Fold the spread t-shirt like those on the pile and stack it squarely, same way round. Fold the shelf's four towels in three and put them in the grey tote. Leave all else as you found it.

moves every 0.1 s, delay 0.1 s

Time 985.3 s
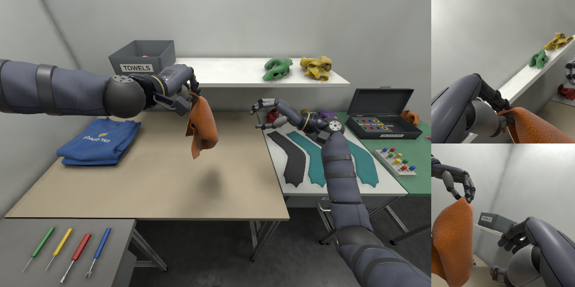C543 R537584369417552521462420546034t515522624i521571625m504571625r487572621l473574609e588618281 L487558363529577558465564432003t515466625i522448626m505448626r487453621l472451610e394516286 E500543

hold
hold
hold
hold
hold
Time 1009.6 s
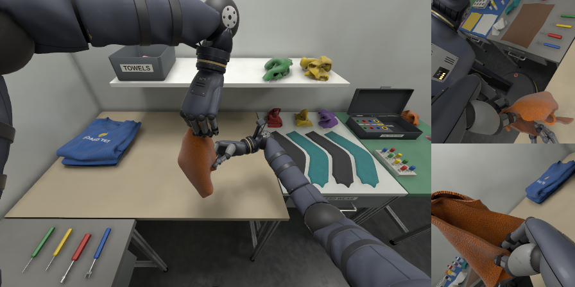C543 R500608340447510416415500553000t516540625i521553626m503550625r487547621l472549609e572613294 L493566331509598518545480587000t523465625i522447626m504453624r487453621l472451610e438509303 E500543

hold
hold
R501499500501501499500i498477489m503490495 L500499501500498500500
R502499501503502498500 L499499501499496500500
R503498502505503497500 L498499502498492500500
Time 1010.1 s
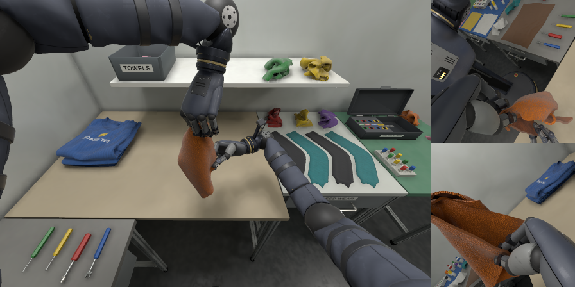C543 R500608340447510416416500554000t516541625i521553626m503550625r487547621l472549609e573613293 L493566332509598518544480588000t523465625i522447626m504453624r487453621l472451610e438509303 E500543

R504497503506505495500 L497499504498488500500
R505496504507506494500 L496499505498485500500
R506496505509507493500 L496498506497483500500
R507494505510507493500 L496498507496482500500
R507493505510507493500 L496499507497481500500
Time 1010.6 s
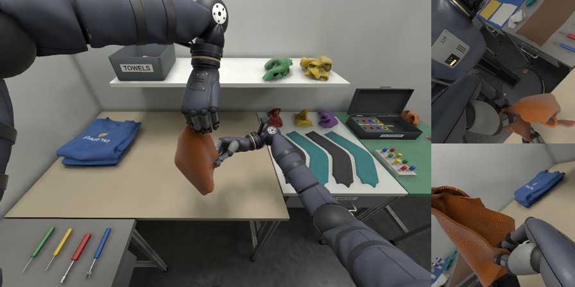C543 R502607342441526424421501561000t517541625i522553627m506551626r487547621l472549609e579612292 L492565334505599515522484596000t522465625i522447626m503453624r487453621l472451610e437511304 E500543

R507493505509507493500 L495499507497481501500
R506493505509507494500 L495499507497482501500
R506493505509507494500 L495499508497482500500e497501500
R507493505510507493500 L495499509497482500500
R507492505510507493500 L495498509496482499500
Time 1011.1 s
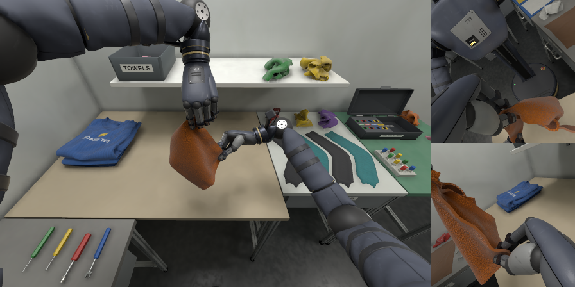C543 R506605345437544436429499570000t517541625i522553627m506551626r487547621l472549609e586610291 L489565337500600510491490599000t521465625i522447626m503452624r487453621l472451610e435513304 E500543

R506492505509508493500 L495499508496482499500
R506492505509508493500 L494500509496482498500
R507491506510507493500 L493500509496482497500
R508490506510507493500 L493500510496482496500
R508489505509507493500 L493499511496483496500
